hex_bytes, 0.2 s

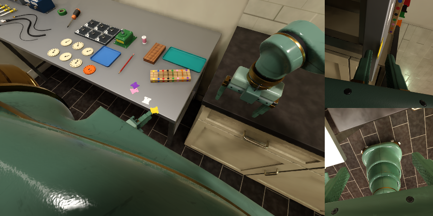R 237 387 222, 0 100 0, 85 0 -53, 110. L -64 600 281, 66 18 73, 12 -98 13, 24. Camera 606, 0 88 47, 100 0 0

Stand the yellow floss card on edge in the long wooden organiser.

80080080080080080000081C82188F7EA7F67E7C7C
